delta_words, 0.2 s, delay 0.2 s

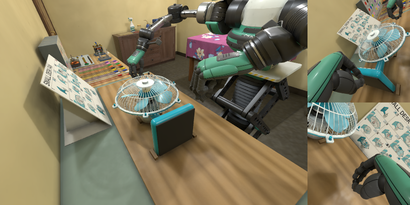R -115 316 721, -3 100 -1, -69 -3 -73, 7, tips 15 35 124, 24 56 125, 6 58 125, -10 43 56, -22 41 51. L 106 210 316, -23 97 9, 91 24 -34, 0, tips 15 -40 124, 17 -52 125, 6 -44 68, -10 -41 60, -21 -40 55. Base. Camera 1246, -5 57 82, 100 9 0

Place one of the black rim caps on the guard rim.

R left 34 up 44 near 106 cw 2 close 7t500511497i499497499m500494497r500501500l500500500 L right 0 tipaway 0t501497499i501503499m500500500r500500500l501501500 B500500500
